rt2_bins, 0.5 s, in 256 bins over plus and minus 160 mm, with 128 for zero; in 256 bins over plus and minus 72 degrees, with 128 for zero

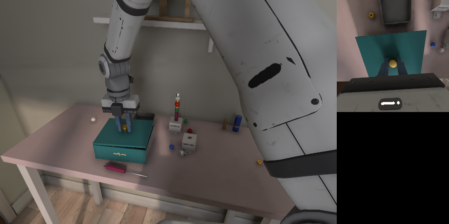R 496 350 89, 5 -5 -100, -3 -100 5, 22. Base. Camera -28 170 468, 86 5 -50, 8 -100 4

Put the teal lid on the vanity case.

0 129 127 121 132 132 128 217 128 128 128
